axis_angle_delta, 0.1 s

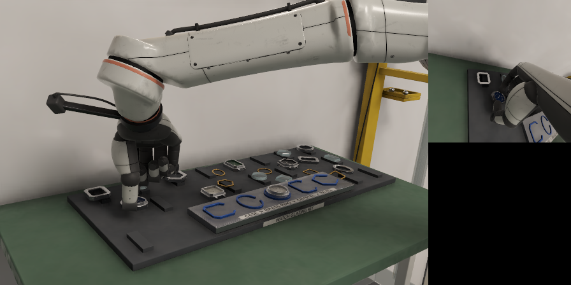R 501 678 20, 0 0 -100, 97 -25 0, 18, tips 24 39 155, 24 94 156, 9 62 106, -14 57 94, -30 56 84. Base. Camera -233 758 370, 91 -28 -30, -28 -96 5

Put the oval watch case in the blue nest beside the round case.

position: -0.1 0.0 -0.1; gripper: 1.7; thumb: 0.0 0.0 0.0; index: -0.1 0.0 0.0; middle: 0.0 0.0 0.0; ring: -0.1 0.0 -0.1; little: 0.0 0.0 0.0
